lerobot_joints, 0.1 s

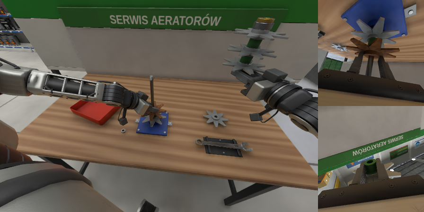R joints 57 43 -60 110 20 -20 47, 564 -38 307, 73 68 -1, -68 73 0, 26. L joints 93 76 -118 127 36 -35 55, 454 242 114, 66 -29 -70, 40 91 0, 39. Torso joints 374. Base. Head 27 43. Camera 115 37 492, 65 33 -68, 45 -89 0
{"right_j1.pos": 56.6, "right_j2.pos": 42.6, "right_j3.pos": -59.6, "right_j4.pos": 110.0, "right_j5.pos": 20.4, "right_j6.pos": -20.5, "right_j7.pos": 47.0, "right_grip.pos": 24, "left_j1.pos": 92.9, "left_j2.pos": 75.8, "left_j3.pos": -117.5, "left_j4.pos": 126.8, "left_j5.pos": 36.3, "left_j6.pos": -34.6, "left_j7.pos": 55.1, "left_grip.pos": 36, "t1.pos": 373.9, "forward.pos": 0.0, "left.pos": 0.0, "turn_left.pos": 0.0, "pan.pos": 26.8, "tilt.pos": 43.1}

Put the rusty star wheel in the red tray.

{"right_j1.pos": 56.4, "right_j2.pos": 42.5, "right_j3.pos": -59.3, "right_j4.pos": 110.2, "right_j5.pos": 20.1, "right_j6.pos": -20.5, "right_j7.pos": 47.1, "right_grip.pos": 15, "left_j1.pos": 93.5, "left_j2.pos": 76.1, "left_j3.pos": -117.4, "left_j4.pos": 127.2, "left_j5.pos": 37.2, "left_j6.pos": -35.1, "left_j7.pos": 54.4, "left_grip.pos": 32, "t1.pos": 374.2, "forward.pos": 0.0, "left.pos": 0.0, "turn_left.pos": 0.0, "pan.pos": 26.7, "tilt.pos": 43.0}
